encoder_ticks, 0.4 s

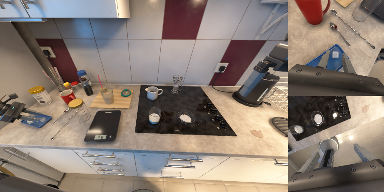R joints 161 31 -130 110 -78 55 153, 409 -287 350, 0 0 -100, 0 -100 0, 110. L joints -29 103 -8 56 -44 65 -151, 380 731 45, 38 -48 -79, -79 -62 0, 38. Torso joints 713. Base. Head 11 39. Camera 134 17 515, 76 15 -63, 19 -98 0
3880,2401,571,3297,1159,2674,3787,110,1716,3215,1962,2684,1552,2790,331,38,713,0,0,2048,2173,2493

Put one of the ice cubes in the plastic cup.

3880,2401,571,3298,1159,2674,3788,110,1702,3180,1991,2699,1586,2763,363,38,713,0,0,2048,2173,2493
